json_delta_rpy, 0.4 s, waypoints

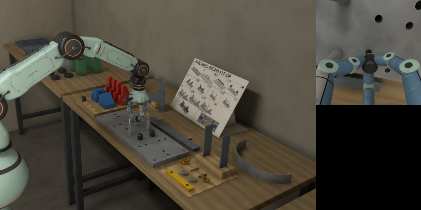R 585 -228 927, 1 0 -100, 55 83 1, 16, tips 0 -14 146, 15 10 146, -14 9 145. Base. Camera -683 -1260 1706, 74 54 -40, 60 -80 4

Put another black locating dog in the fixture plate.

{"arm": {"position": {"x": -2.1, "y": -1.6, "z": -14.6}, "rotation": {"roll": 1.9, "pitch": -0.9, "yaw": 0.0}, "grip": 0.19, "thumb": {"thumb_x": 0.0, "thumb_y": 29.0, "thumb_z": -19.4}, "index": {"index_x": -36.8, "index_y": -22.1, "index_z": -31.9}, "middle": {"middle_x": 36.0, "middle_y": -19.5, "middle_z": -31.0}}}
